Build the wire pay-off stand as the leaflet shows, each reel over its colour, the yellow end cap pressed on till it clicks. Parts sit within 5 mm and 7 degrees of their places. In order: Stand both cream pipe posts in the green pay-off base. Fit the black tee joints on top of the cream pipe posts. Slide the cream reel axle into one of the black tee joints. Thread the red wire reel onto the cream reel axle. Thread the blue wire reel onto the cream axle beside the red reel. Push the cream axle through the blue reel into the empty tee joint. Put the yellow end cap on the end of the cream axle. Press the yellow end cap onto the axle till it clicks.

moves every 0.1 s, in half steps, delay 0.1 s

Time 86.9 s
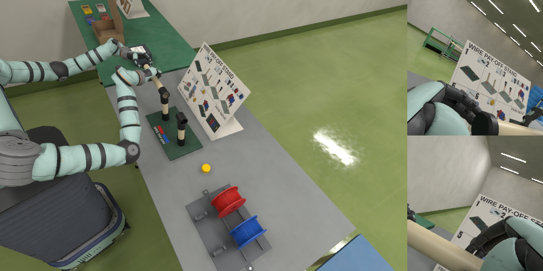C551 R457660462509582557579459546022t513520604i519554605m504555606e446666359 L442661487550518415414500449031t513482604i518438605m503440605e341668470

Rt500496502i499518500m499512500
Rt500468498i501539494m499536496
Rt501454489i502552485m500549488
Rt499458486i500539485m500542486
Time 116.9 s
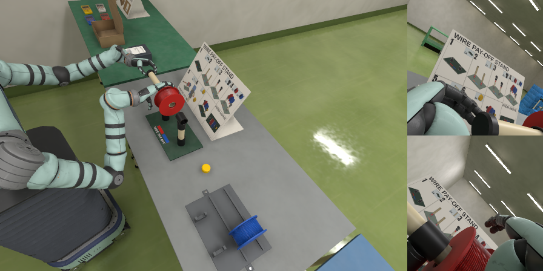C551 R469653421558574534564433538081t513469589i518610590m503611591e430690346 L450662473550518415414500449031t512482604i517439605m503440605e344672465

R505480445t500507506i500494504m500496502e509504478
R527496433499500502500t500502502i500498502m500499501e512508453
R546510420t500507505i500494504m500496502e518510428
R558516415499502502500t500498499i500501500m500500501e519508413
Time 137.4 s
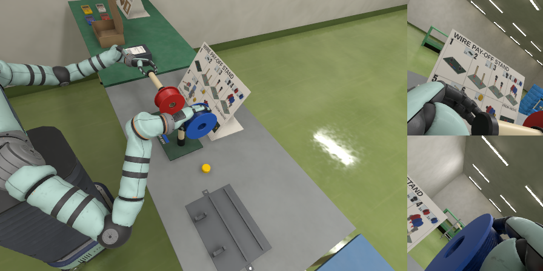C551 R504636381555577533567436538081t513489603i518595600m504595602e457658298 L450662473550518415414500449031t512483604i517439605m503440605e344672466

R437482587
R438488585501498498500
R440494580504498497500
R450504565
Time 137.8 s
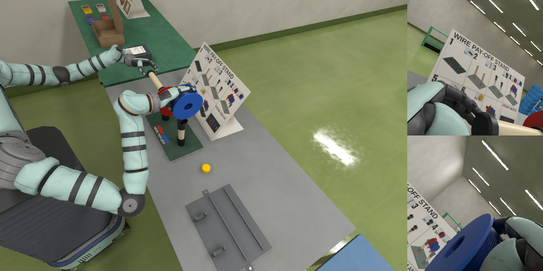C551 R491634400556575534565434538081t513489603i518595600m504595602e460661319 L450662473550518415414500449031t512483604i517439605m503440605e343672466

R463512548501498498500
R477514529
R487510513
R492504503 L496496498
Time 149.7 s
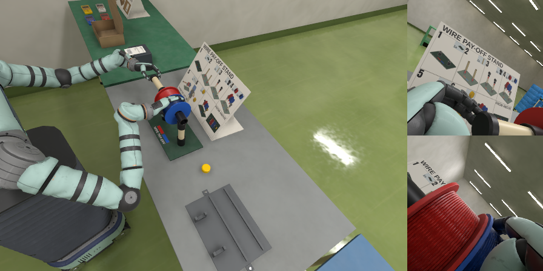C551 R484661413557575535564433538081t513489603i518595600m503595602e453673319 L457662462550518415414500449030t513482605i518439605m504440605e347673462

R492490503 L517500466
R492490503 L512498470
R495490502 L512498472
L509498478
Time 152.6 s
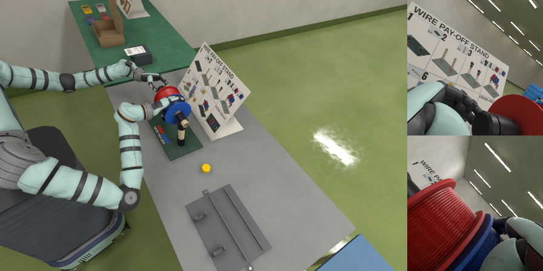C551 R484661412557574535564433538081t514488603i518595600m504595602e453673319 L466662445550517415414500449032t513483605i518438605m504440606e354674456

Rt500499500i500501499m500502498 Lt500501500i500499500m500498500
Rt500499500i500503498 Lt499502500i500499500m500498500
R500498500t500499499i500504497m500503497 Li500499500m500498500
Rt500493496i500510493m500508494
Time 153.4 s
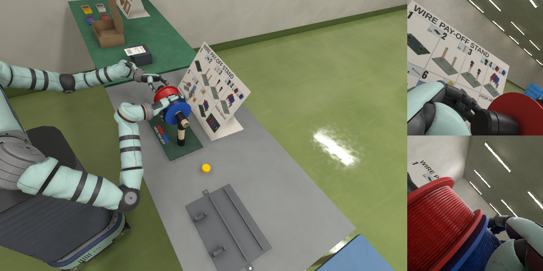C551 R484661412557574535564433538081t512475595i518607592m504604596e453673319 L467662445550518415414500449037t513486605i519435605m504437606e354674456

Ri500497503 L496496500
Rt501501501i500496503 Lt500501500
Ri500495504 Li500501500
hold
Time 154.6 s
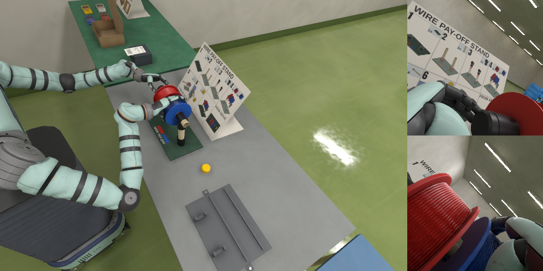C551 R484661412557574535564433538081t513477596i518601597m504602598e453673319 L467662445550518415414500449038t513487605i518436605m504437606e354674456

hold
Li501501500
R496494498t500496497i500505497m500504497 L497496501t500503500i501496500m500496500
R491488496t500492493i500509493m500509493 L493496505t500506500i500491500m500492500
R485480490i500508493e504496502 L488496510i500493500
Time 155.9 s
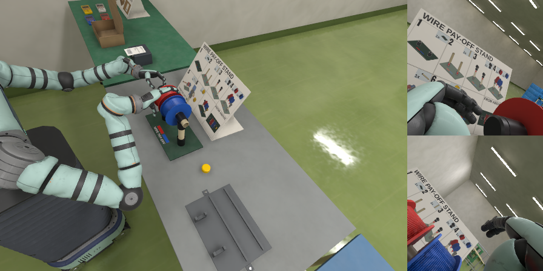C551 R481641398555578530561438549081t513479598i518599598m504599600e457665315 L463662450550518415414500449033t513484605i518438606m504440606e352674458

R566492444475486501500t500504502i500487507m500487506 Lt500495500i500506500m500506500
R565520445473486500500t500504502i500485504m500486503 Lt500495500i500506500m500506500
R556542454474484498500t500506503i500486502m500487501 Lt500495500i500506500m500506500
R546554465474484498500t500508504i500490501m500488500 Lt500494500i500506500m500506500
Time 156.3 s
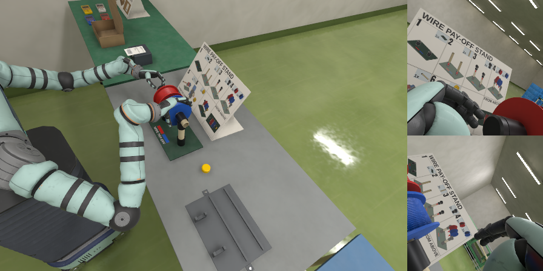C551 R495645386552583520554450567081t513485601i518581605m504583605e457658298 L463662450550518415414500449021t513479605i518445606m504447606e352674458

R536554473473486500500t500508503i500495500m500495500 Lt500494500i500506500m500506500
R526554479473486500500t500511502i500495500m500495500 Lt500494500i500506500m500506500
R523556480473486500500t500511501m500497500 Lt500494499i500506499m500506499
R523560480473484500500t500507501i500498500 Lt499494499i500507499m500506499
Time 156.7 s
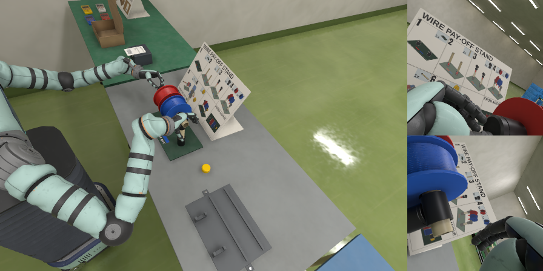C551 R503659380550586508546466582066t513497604i518575605m504576605e455656291 L463662450550518415414500449007t513472605i518452606m504454606e352674458

R526566479473484500500t500506500 Lt499494500i500506500
R527570478473486500500t500502500i500499500
R527574478473486500500t500509501i500494500m500497500 Lt500496500
R526578479474484498500t500502500i500501500m500499500 Lt500498499i499502499
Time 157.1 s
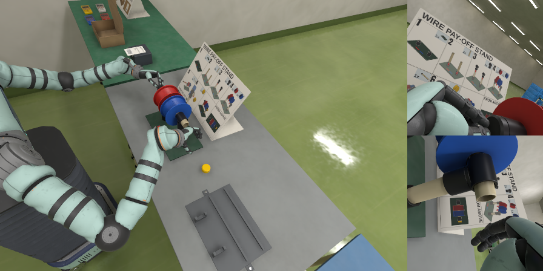C551 R509675375549587496536484592058t513502605i518573605m504574605e454656288 L463662450550518415414500449000t512467605i518457606m504458605e352674458

R523574480476486499500t500507500i500497500m500498500 Lt501491497i499507498m500503499
R520564483480488499500t500499500i500503500m500501500 Lt502483493i498512495m500506497
R512544488487492500500t500499500 Lt501491497i499506498m500503499
R505524494491496500500 Lt501497499i501503499m500500499
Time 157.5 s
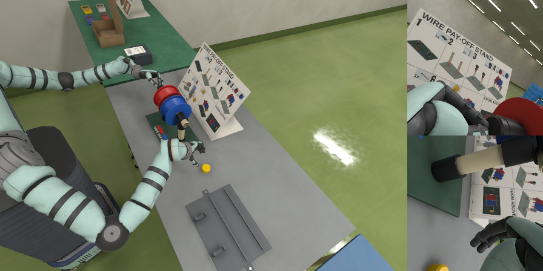C551 R514690371549586488527498596055t513505605i518573605m504574605e453658289 L463662450550518415414500449000t511465604i515458605m504460605e352674458

R501508498 Lt502498499i503503499m500499500
Lt501498499i501502499m500501500
Lm500501500
hold
hold
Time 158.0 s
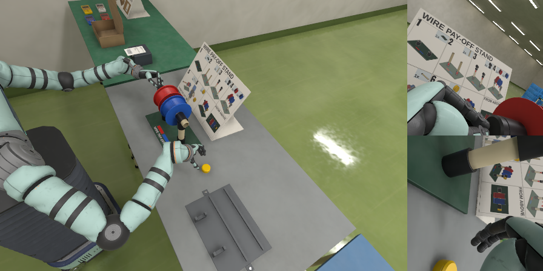C551 R515691371550586487526500596057t513505605i518574605m504574605e453658290 L463662450550518415414500449000t512467604i517460605m504460605e352674458

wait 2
R497494501
Li501500500
hold
Lt501497499i500499500
Li500499500
R500502500
R505510498
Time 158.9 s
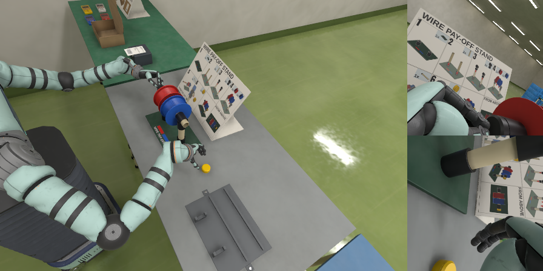C551 R515691371550586487526500596057t513505605i518574605m504574605e453658290 L463662450550518415414500449000t512467604i518460605m504460605e352674458

R512522495
R519536494
R521538495
R518530495t500499500m500499500
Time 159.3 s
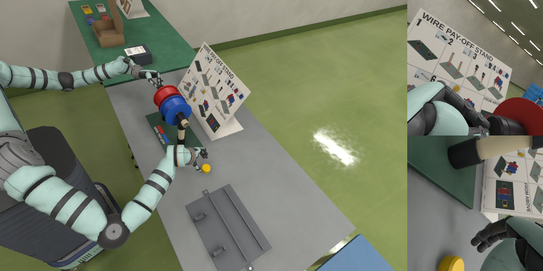C551 R519698370549586487526500596057t513505605i518574605m504574605e453662292 L463662450550518415414500449000t512467604i518460605m504460605e352674458

R511520496t500503500i500496500m500495500
R504510497
Ri500496500m500495500
R498496499t500503500i500496500m500496500
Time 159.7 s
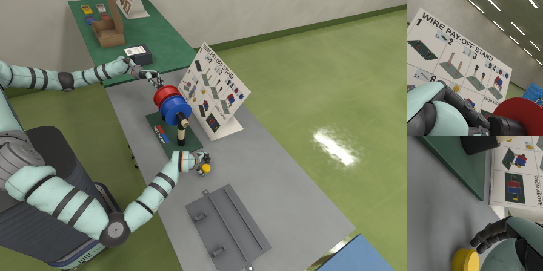C551 R521703369549586487526500596051t513507605i518571605m504570605e452663292 L463662450550518415414500449000t512467604i518460605m504460605e352674458

Rt500503500i500495500m500495500
Rt500503500i500495500m500495500
Rt500503500i500495500m500495500
Rt500504500i500495500m500495500
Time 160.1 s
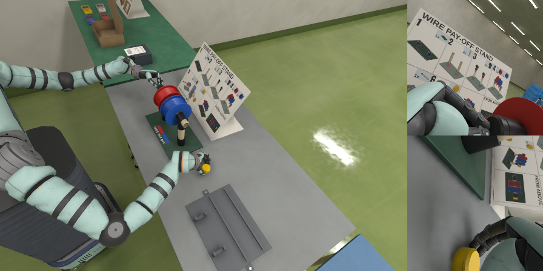C551 R521703369550586487526500596042t513510605i518565605m504564605e452663292 L463662450550518415414500449000t512467604i518460605m504460605e352674458

Rt500504500i500495500m500495500
Rt500504500i500494500m500495500
Rt500505500i500494500m500495500
Rt500500499i500497500m499500500
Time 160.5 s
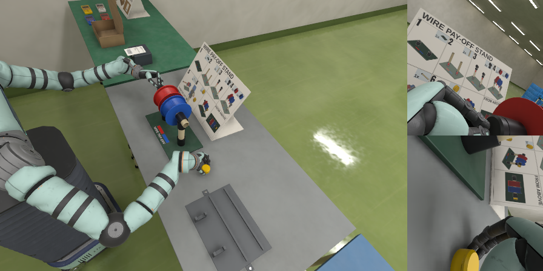C551 R521703369550586487526500596034t513512605i518560606m504559606e452663292 L463662450550518415414500449000t512467604i518460605m504460605e352674458

Rt500508499i500496499m500498499
Rt501515497i500492498m500496498 Lt500497499
Rt501518497i500491497m500494498
Rt501513498i500493498m500496499
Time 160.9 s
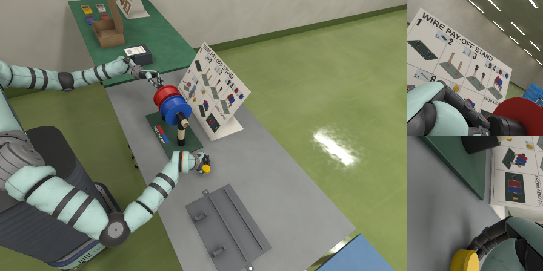C551 R521703369550586487526500596032t513514604i518558606m504559605e452663292 L463662450550518415414500449000t512467604i518460605m504460605e352674458

Rt501514498i499491498m500494499
hold
hold
R497488501
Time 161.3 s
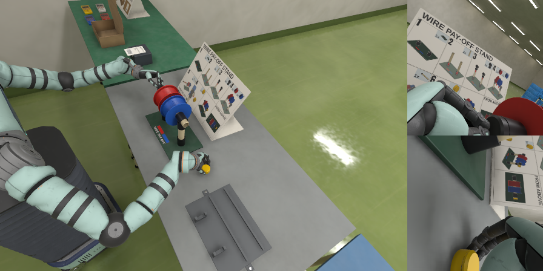C551 R521703369550586487526500596032t513514605i517558605m503558606e452663292 L463662450550518415414500449000t512467604i518460605m504460605e352674458

R497476501
R496462500504500502500
R493452501506502505500
R489450504513502511500e505488498
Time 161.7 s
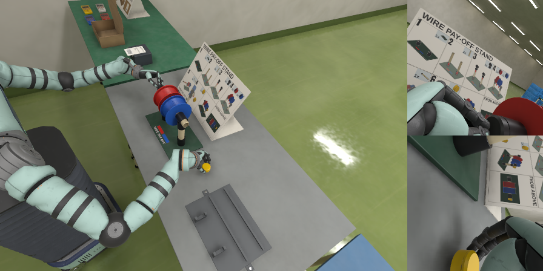C551 R521697369549587488527498596032t513514605i517558605m503558606e453659291 L463662450550518415414500449000t512467604i518460605m504460605e352674458

R487452507519504516500
R486456506523506521500
R485458508526506524500
R482460509528506525500
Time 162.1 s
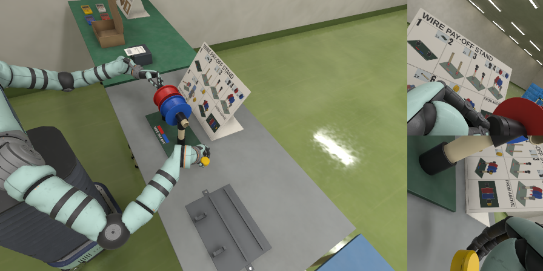C551 R518688371536593500531487594032t513514605i517558605m503558606e454657289 L463662450550518415414500449000t512467604i518460605m504460605e352674458

R482462509529506523500
R483462507527506522500
R483462507526506524500
R482464509528506525500
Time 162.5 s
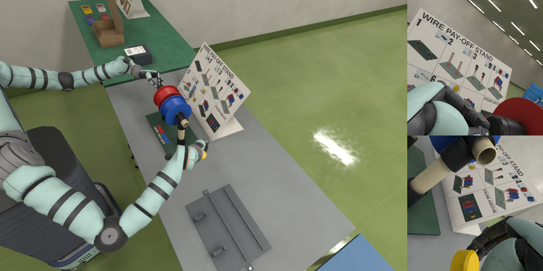C551 R514680374520596520539474588032t513514605i517558605m503558606e453656287 L463662450550518415414500449000t512467604i518460605m504460605e352674458

R482464509529506523500
R482462509529506523500
R482462509528506525500
R481464511528504525500
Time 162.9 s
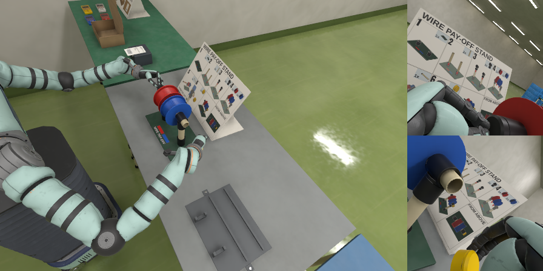C551 R511672376504592540549463579032t513514605i517558605m503558606e452657286 L463662450550518415414500449000t512467604i518460605m504460605e352674458

R481466511529506523500
R482466509529506523500
R480466508526506524500
R481468511528506525500
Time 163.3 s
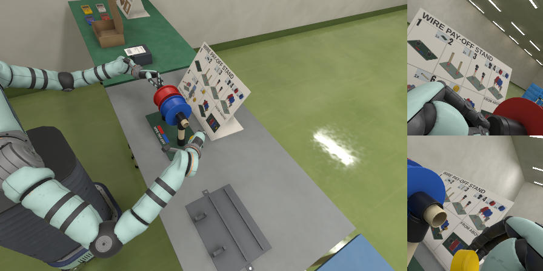C551 R507665379490580559560457568032t513514605i517558605m503558606e450659285 L463662450550518415414500449000t512467604i518460605m504460605e352674458

R482476513529506523500
R481484515529506523500
R481490515527506522500
R484498514525504521500
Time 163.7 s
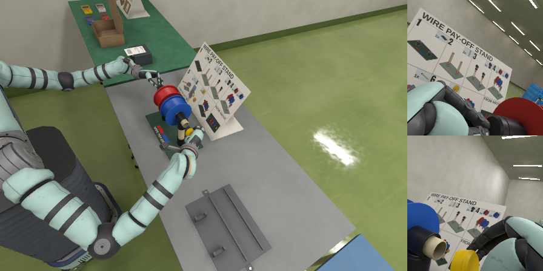C551 R503660383480562576571456555032t513514605i517558605m503558606e447665285 L463662450550518415414500449000t512467604i518460605m504460605e352674458

R487502513523504521500
R489502513517504515500
R492500507510502507500
hold
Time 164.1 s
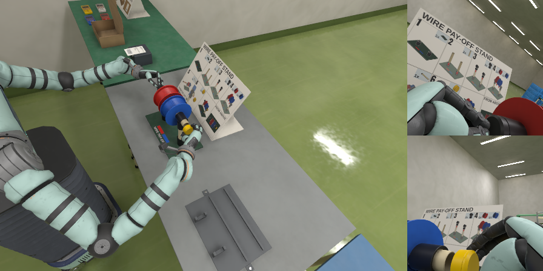C551 R501661386475547585578458546032t513514605i517558605m503558606e445671288 L463662450550518415414500449000t512467604i518460605m504460605e352674458

hold
R497496501500500500500
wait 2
R496496503 L498498499
R496496507502500501500 L500498496
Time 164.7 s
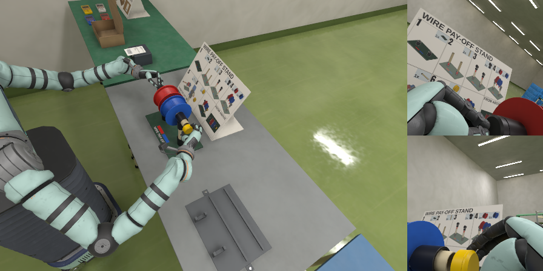C551 R501661386475546585578458546032t513514605i517558605m503558606e445671288 L463662450550518415414500449000t512467604i518460605m504460605e352674458

R495496511504500502500 L499496493
R494496513504498502500 L500496491
R494496513t500514498m501494498 L502498492
R491496513
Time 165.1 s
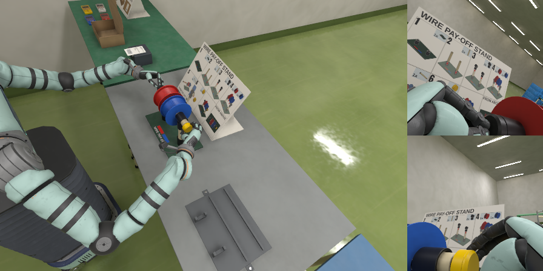C551 R500661389474544586578458546032t513514605i517558605m503558606e445673290 L464662448550518415414500449000t512467604i518460605m504460605e352674457

R489496513 L497496496
R488496512 L497496496
R488496512 L497498496
R490496511 L500496496
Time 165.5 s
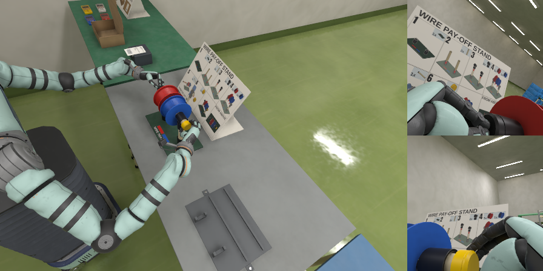C551 R499661392474544586578458546032t512513605i517557605m504558606e446672291 L464662448550518415414500449000t512467604i518460605m504460605e353674457

R492496507 L500496496
R493496505t501516498
Rt502517497i500491498m500494498 Lt502487495i499505497m500503498
Rt503519496i500489497m500493497 Lt503478490i499511494m501506496
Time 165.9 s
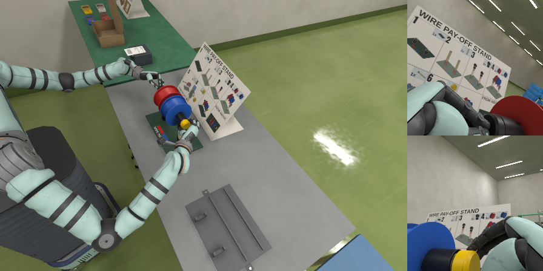C551 R498661393474544586578458546031t511514605i517557605m504558606e446672291 L465662448550518415414500449000t511467604i518461605m504460605e353674457

Rt504520496 Lt504474487i498514492m501507495
L498498495m500507496
hold
hold
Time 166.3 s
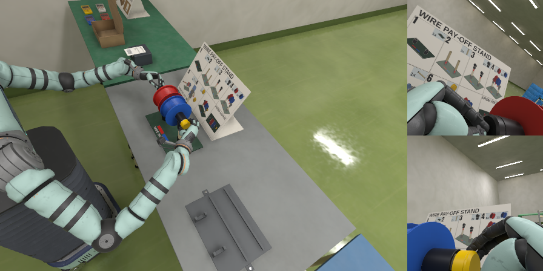C551 R498661393474544586578458546031t511514605i518557605m504558605e446672291 L465662448550518415414500449000t510462602i517463603m503459605e353674457

Rt504519496 Lt506480490
R495496502t502509499i500495499m500497499 L496496498
R496496498t500499500i500501500m500501500 L496496500
Lt505483492i499509495m502507496
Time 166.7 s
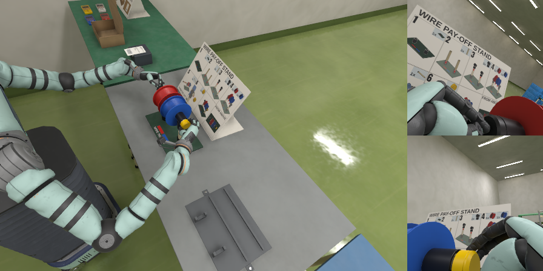C551 R498661393474544586578458546032t511513605i518557605m504558605e446672291 L465662448550518415414500449000t510460602i517464603m502459605e353674457

Rt500499500i500502500m500502500 L496496500t504491496i500504498m502504498
R500498496t500498500i500502500m500502500 Lt502499500i501499501m502502500
R504500488t500497500i500503500m500503500 Lt502503500i501497501m502500500
R506500479t501494500i500509500m500508500 Li500498501m501501500
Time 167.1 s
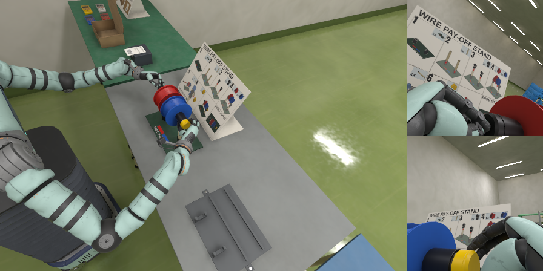C551 R499661392474544586578458546037t511511605i518560605m503561605e445673290 L464662448550518415414500449000t510461603i519461604m503458606e353674457

R506502474t501497500 Lt501501500
R504502478t501501500 L496496498i501498501
R503498486
Rt501502500m500501500
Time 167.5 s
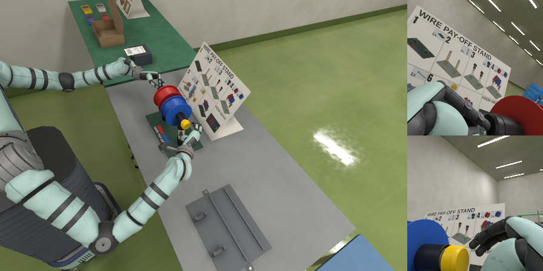C551 R500662387474544586578458546047t512508605i518568605m503568605e444673289 L464662448550518415414500449000t510464603i519461605m503458606e353674457

hold
Rt501504500i500497500m500497500
Rt500505500i500495500m500495500
Rt500505500i500495500m500495500
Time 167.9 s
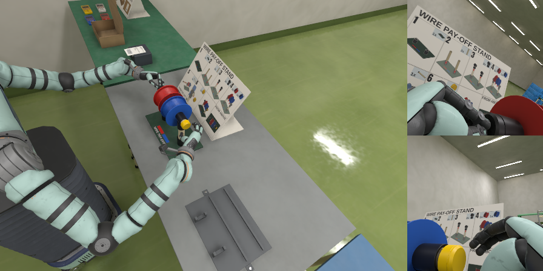C551 R500662387474544586578458546043t513511605i518567605m503567605e444673289 L464662448550518415414500449000t511463603i519460605m503458606e353674457

Rt500505500i500495500m500495500
Rt500504500i500495500m500495500
Rt500504500i500494500m500495500 Lt500500499
Rt500504500i500494500m500495500
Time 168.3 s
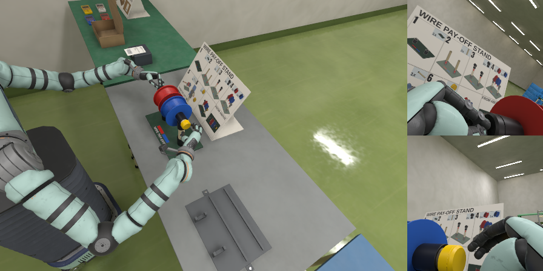C551 R500662387474544586578458546032t513516605i518561605m503561605e444673289 L464662448550518415414500449000t511463603i519460605m503458606e353674457

Rt500505500i500494500m500495500
Rt500505500i500494500m500495500
Rt500505500i500494500m500494500
Rt500505500i500494500m500494500
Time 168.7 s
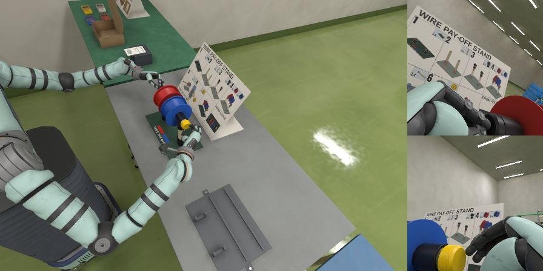C551 R500662387474544586578458546020t513522605i518554606m503555606e444673289 L464662448550518415414500449000t510464602i519460605m503458606e353674457

Rt500505500i500494500m500494500
Rt500505500i500494500m500494500
Rt500506500i500494500m500494500
Rt500506500i500494500m500494500 Lt500499500
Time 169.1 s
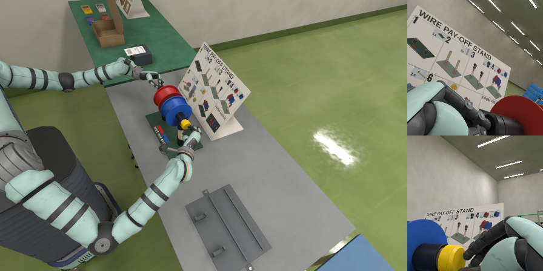C551 R500662387474544586578458546007t513527605i518547606m503547606e444673289 L464662448550518415414500449000t510464602i519460605m503458606e353674457

Rt500506499
Rt500506499
R496496503t500503499m500499499
R495496506t500505499i499497499m500498499
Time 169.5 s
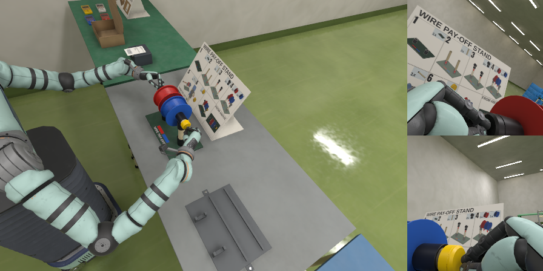C551 R500662387474544586578458546000t513533605i518541605m503542606e444673289 L464662448550518415414500449000t510464602i519460605m503458606e353674457

R491496509t500504499 L499496497
R491496509 L500496496
R491498509i500498499 L499496493
R489498513 L501496489
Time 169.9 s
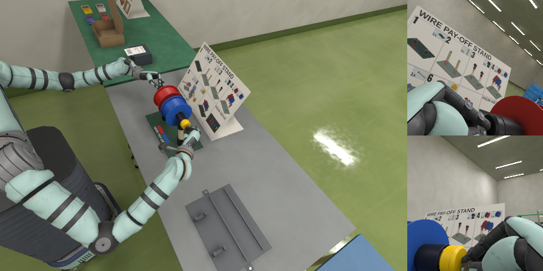C551 R500662388474544586578457545000t512533605i517540605m503541605e444673289 L465662448550518415414500449000t510464602i519462604m503458606e353674457

R486498515500500500500 L504498487
R485498517 L506498483t501499500
R485500517i501502501 L506498479t501499500
R485500517 L507498477i502495502
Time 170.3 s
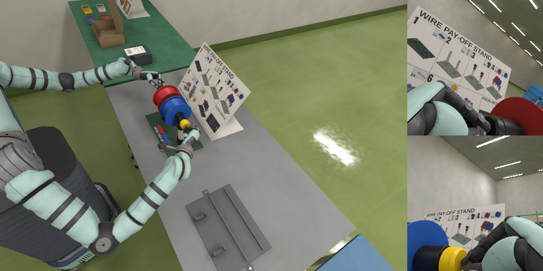C551 R500661389475544586579457545000t511531605i517537604m503541605e444673289 L465662448551517416414500448000t510465603i518464603m503459605e353674457

R485500517t501505498 L508498475t501499499
Ri501503501 L509498473t502489496i501500500m500503498
Lt504480491i499506496m500506496
Ri501504501 Lt505476489i499508495m501507496
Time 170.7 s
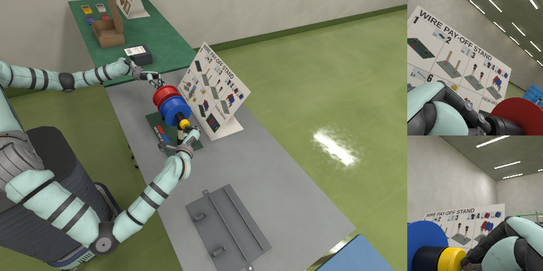C551 R500661389475544586579458545000t511531605i517536603m503541605e444673289 L465662448551517416414500448000t510464602i518466602m503460604e353674457

Li500508495
hold
Li501507496
Rt502505499 Li500507496
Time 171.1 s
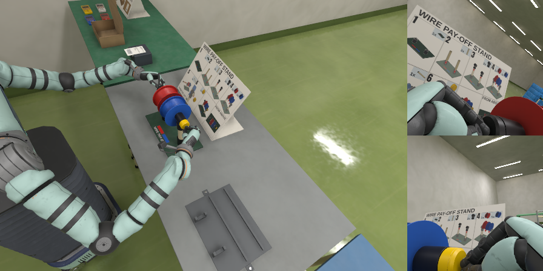C551 R500661389474544586579458545000t510530605i517535603m503541605e444673289 L465662448551518416414500448000t509460601i516468601m504458604e353674457

Ri502506502 Lt507480490
R487500513t501500499i502512503m500504501 L503492481
R489500508t501489500i503523504m500516501 L497488487
R496496496t501480500i503532503m500526501 L494472495
